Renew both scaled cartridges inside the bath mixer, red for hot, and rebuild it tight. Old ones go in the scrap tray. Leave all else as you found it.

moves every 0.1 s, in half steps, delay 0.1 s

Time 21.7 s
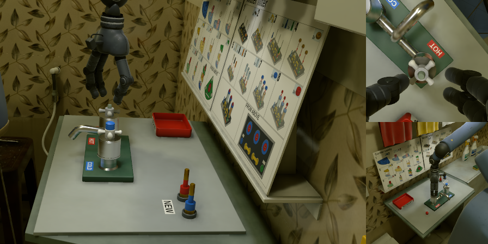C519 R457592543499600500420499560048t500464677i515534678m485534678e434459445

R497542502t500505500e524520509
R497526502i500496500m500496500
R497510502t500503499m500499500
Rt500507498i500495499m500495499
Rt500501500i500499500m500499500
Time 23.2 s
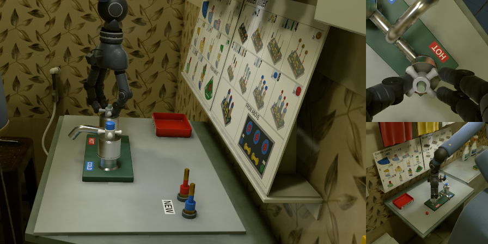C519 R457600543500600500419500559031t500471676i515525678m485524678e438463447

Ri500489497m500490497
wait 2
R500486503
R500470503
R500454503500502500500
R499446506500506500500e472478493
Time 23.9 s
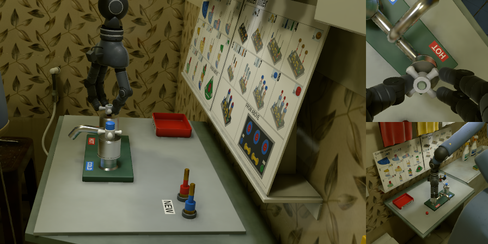C519 R457597543500600500419500559030t500472676i515525678m485524678e437462446

R500452520500512500500
R503466540500518500500
R508488561498526501500
R509508573498530501500e533510568
R509530576500534500500e542522571
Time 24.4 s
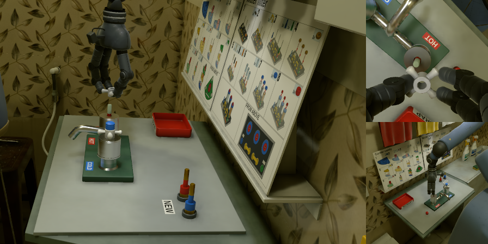C519 R458588551500600500428500569030t500472676i515525678m485524678e435458451

R506544572500536497500
R505560561500536497500
R506570548500536500500
R505578536500536500500e553556541
R503578528502534499500e546554535
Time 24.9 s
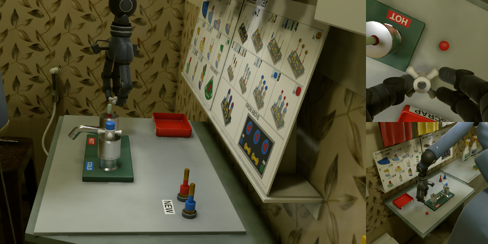C519 R461601567499600499454500589030t500472676i515525678m485524678e447467469

R500574520502532499500e543554525
R500568513502530499500e540552517
R499552506502522499500
R498534504499514498500
R497520502499508498500
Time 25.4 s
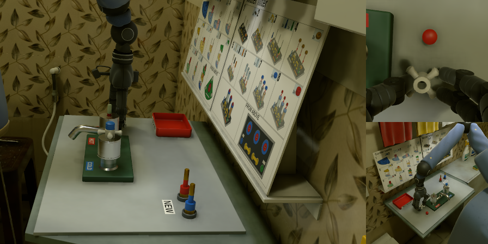C519 R462620572499600500480500598030t500472676i515525678m485524678e458480476

R498512504500506500500t500509498i500492498m500492498
Rt500503499i500497499m500497499
Rt500499500i500501500m500501500
Rt500498500i500502500m500502500
Rt500497500i500504500m500504500
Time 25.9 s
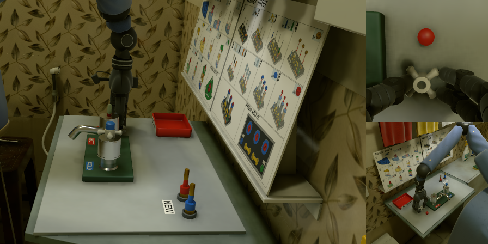C519 R462623572499600500485500599032t500470676i515525678m485525678e460483477

R498498501t500496500i500504500m500504500
Ri500504500m500504500
Rt500499500i500504500m500505500
hold
hold
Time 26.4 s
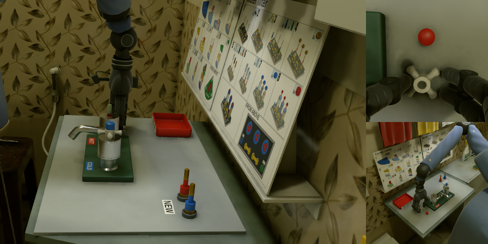C519 R462623572499600500485500599042t500466676i515531678m485531678e460483477

Rt500499500
Rt500499500
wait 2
R498482501
R498462501t500496500i500505500m500505500
R498442501t500492500i500509500m500509500
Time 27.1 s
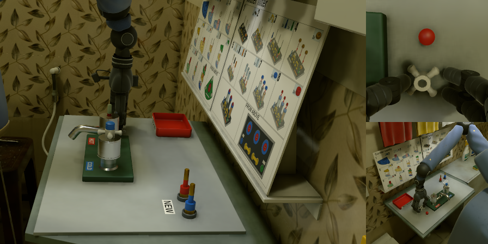C519 R462621572499600500485500599044t500466676i515532678m485532678e459482477

R497428500m500508500e470458483
R497414490500498500500e459448471
R496404478500496500500e453446457
R495408456500494500500e450452440
R493418440500494500500e451458427
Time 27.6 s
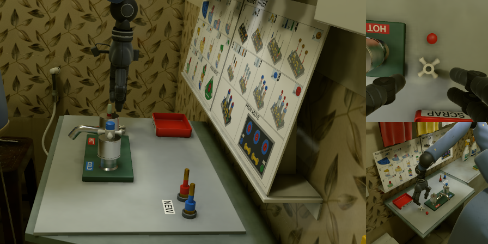C519 R461600568500600500483500599060t500458676i515541678m485541678e450470469

R492440426e456470421
R490460420498496501500e462482419
R491488424498496501500e475498429
R491510434498496501500e486508441
R493534450498496501500
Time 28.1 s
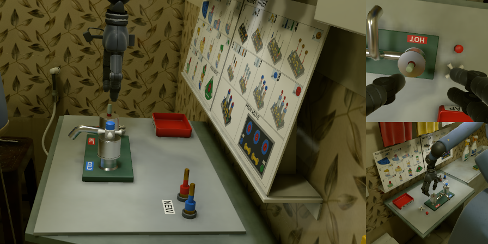C519 R459589548500600501479499598060t500458676i515541678m485541678e438463448

R495550466
R495560484497498500500
R498560497t500504500i500496500m500496500e530530507
R497548502t500502500i500498500m500498500e524524509
R497530502t500507499i500494499m500495499e517518502
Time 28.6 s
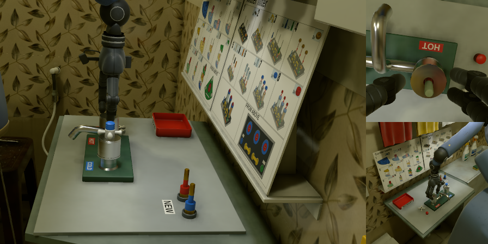C519 R459604542500600500477500597057t500459676i515540678m485540678e443470443

Rt500501500i500498500m500499500e509510496
R498500501t500507499i500494499m500495499
R498498501t500500501i500499501m500499501
Rt500504500i500497500m500497500
Rt500507499i500494499m500494499
Rt500513497i500490498m500490498
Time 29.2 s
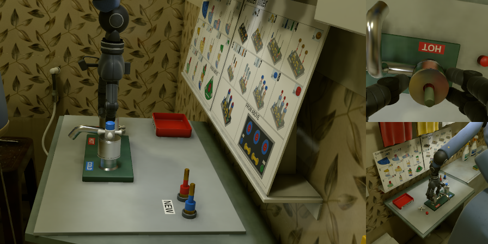C519 R458606542500600500477500597048t500465676i515535678m485536678e445472444

Rt500513497i500490498m500490498
Rt500514497i500489498m500488498
Rt500514496
Rt500514496
Ri500489497m500488497
hold
R500496503
R500486503
R498472501
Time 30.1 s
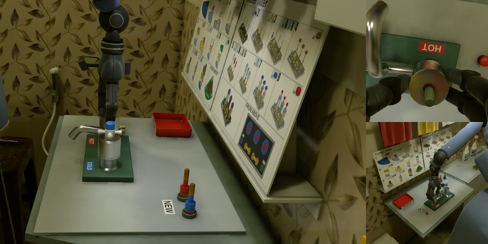C519 R459606542500600500477500597044t500467676i515533678m485534678e445471444

R497452502e475476486
R497438502e468468487
R500432503e465468486
R500434503e466472488
R508444504e474478492
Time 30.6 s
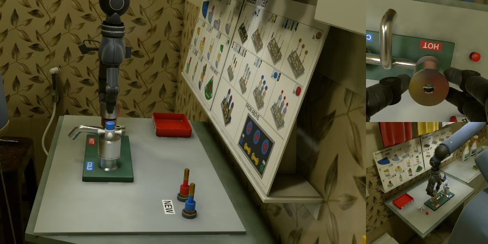C519 R458594541500600500477500597044t500467676i515533678m485534678e438465442

R519458506e486486498
R540478510500502500500e503498508
R558494511500504500500e515506516
R570516513500504500500e528518524
R570536513500504500500e539530526
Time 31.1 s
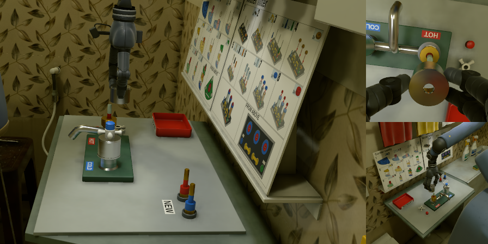C519 R467585543500600500478500598044t500467676i515533678m485534678e436462443

R562560513499504498500e549542526
R553578511499504498500e552548523
R536590508500504497500e553556521
R525594507500506497500e551558515
R511586504e546554511
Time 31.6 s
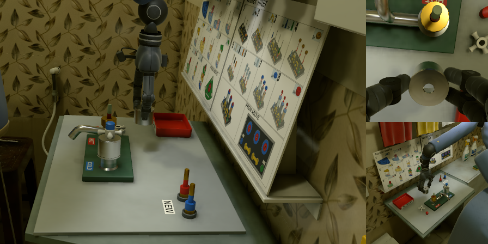C519 R482602545499600500482500598044t500467676i515533678m485534678e448472450

R504570502500504497500e535544507
R500546503
R497526502t500511497i500492498m500491498
R498510501500500500500t500504499i500497499m500497499
Rt500499500i500501500m500501500
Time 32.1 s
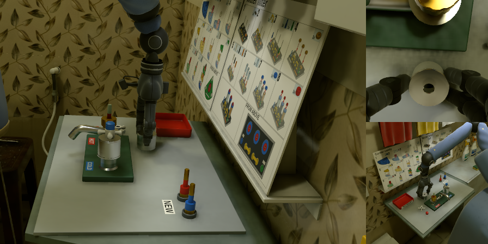C519 R485618546500600500485500599044t500467676i515533678m485534678e455482453

Rt500498500i500502500m500502500
Rt500497500i500503500m500503500
Rt500496500i500504500m500504500
hold
Rt500497500m500501500
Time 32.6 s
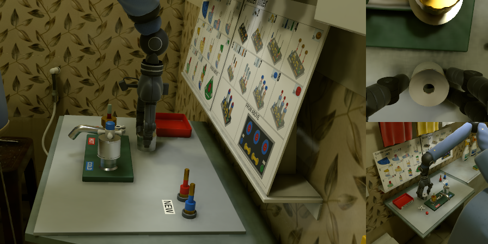C519 R485619546500600500485500599051t500463676i515536678m485538678e456482453

Ri500502500
hold
Rt500499500
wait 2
R497480502
R497462502500502500500t500504500i500496500m500496500
R498450501500508500500
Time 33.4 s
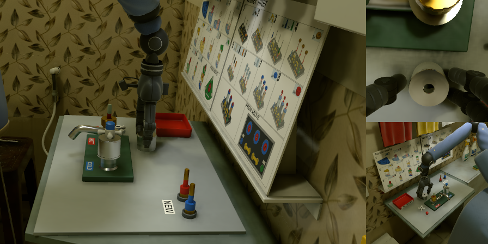C519 R485618546500600500485500599056t500460676i515539678m485539678e455482452

R497448502500516500500t500504500i500495500m500496500e480476493
R491446502500524500500t500503500i500498500
R483444500499532498500t500511497i500491498m500491498
R473448497498536501500t500503500i500497500m500497500
R465454496498536501500t500510498i500492499m500492499
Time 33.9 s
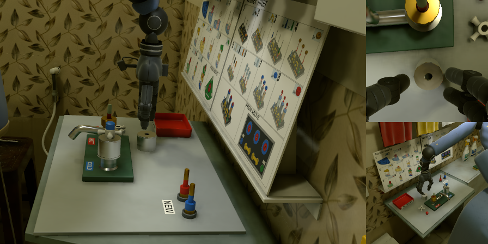C519 R483604545500600500502500600045t500466676i515533678m485534677e449475449

R458462497500536500500t500495502i500503501m500503501e482484479
R450468497500536500500
R446476495498534501500i500505501
R445486493498534501500
R444498495498536501500
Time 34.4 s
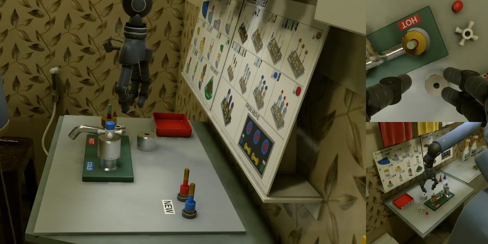C519 R471595544500600500535500594043t500466677i515532678m485532678e445471444

R445508496500536500500e498508484
R453522497500534500500e506514488
R463534497500530503500e517524492
R480544500500522503500e524530499
R493546500500512500500t500504500i500496500m500497500
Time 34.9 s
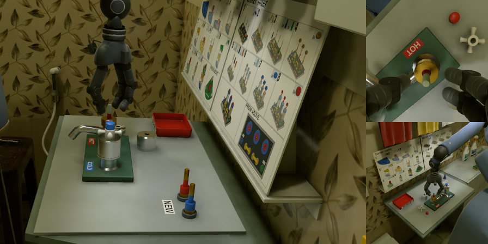C519 R459599542500600500562500578045t500466677i515533678m485533678e445474441

R497538502i500495500m500496500
R497526502t500501500i500499500m500500501
R497510502500500500500t500507498i500495499m500495499
Rt500501500i500499500m500498500
R500498503t500507498i500495499m500495499
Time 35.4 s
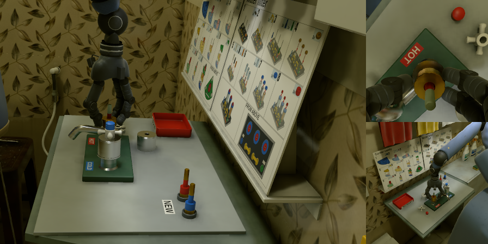C519 R458608542500600500566500575039t500469676i515530678m485531678e450479442

Rt500513496i500489497m500489497
Rt500527489i500479493m500479493
Rt500533485i500474490m500474490
hold
Rt500533485i500474490m500473490
Rt500532485
hold
R500496503500498500500
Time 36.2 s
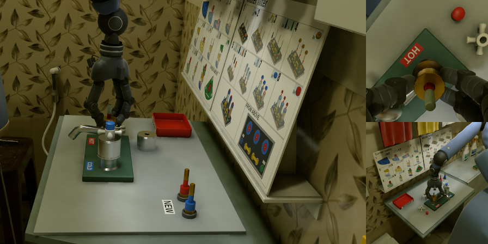C519 R458608542500600500566500575029t500474675i515526677m485527677e450479442

R500496503500486500500
R502498503500468500500
R502498503500440500500e494490505
R502496503500416500500
R502496503500404500500e492486506
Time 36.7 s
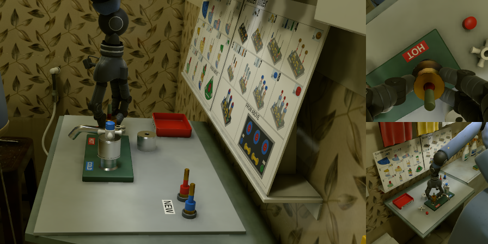C519 R458608542500600500539500592029t500474675i515526677m485527677e449478442

R502498503500402500500
R502498506500402500500e492484509
R502496506502402499500
R502496506502400499500e489486506
R502498506500400500500
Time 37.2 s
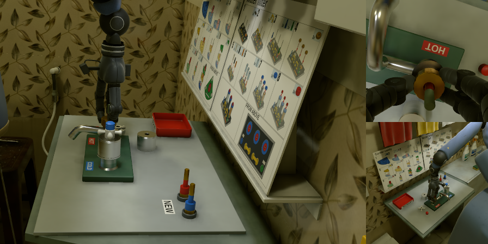C519 R459608542500600500454500589029t500474675i515525677m485527677e447474444

R500498507500402500500e492486509
R500496507501402502500
R498496507503402500500e489486506
R498498507502402499500
R498498507502402499500e490484510
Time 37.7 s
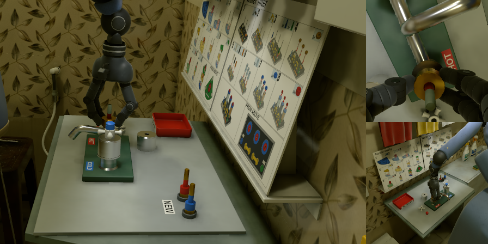C519 R459608542500600500402500520029t500474675i515526677m485527677e444470446

R496496508500402500500
R496496508500402500500
R495498506501402502500e490488507
R495498506501402502500e486484508
R494496505500402500500e487484510
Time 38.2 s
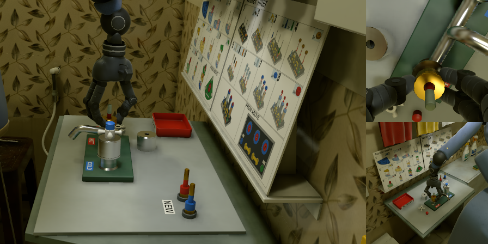C519 R459608543500600500423500436029t500474675i515526677m485527677e442466450

R494496505500402500500e490486507
R495498504501402502500e490486507
R494498502501400502500
R494496502500400500500
R494496502500402500500e487486510
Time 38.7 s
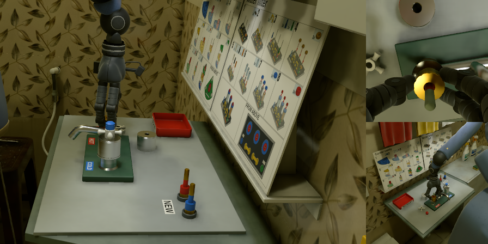C519 R459608543500600500502500400029t500474675i515526677m485527677e438461453

R496498501501404502500
R496498501501404502500e487486510
R497496500500404500500
R497496500500404500500
R497498500500402500500e488486507
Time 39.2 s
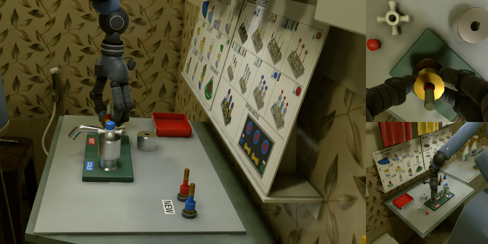C519 R458608543500600500579500438029t500474675i515526677m485527677e435457456

R499498498501422502500
R500496500500458500500
hold
hold
R501498502500504500500t500527489i500479493m500479493
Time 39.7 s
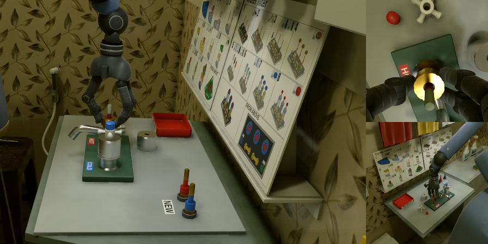C519 R458608543500600500598500480029t500474675i515526677m485527677e432455458

Rt500510497i500492498m500492498
R501498502500506500500t500499500i500501500m500501500
R501498502500512500500t500498500i500502500m500502500
R501498502500544500500t500498500i500503500m500503500e506506495
R501498504500578500500
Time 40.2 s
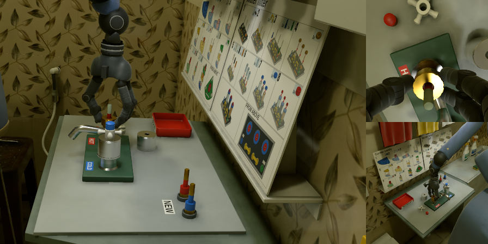C519 R458608543500600500596500472034t500471676i515527677m485529677e433455457

R501498504500596500500m500501500
R500498503497598500500t500501499e516518488
R500498503497598500500
R498498504499600498500e513516490
R500498503500600500500
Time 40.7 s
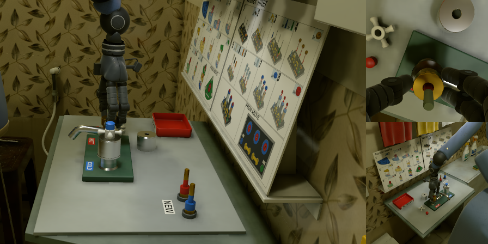C519 R459607543500600500540500408037t500470675i515529677m485530677e436459455

R500498503500598500500e515518486
R501498502500598500500
R500498503497598500500m500499500e513516490
R498498501497598500500
R498498501499598498500e512518489
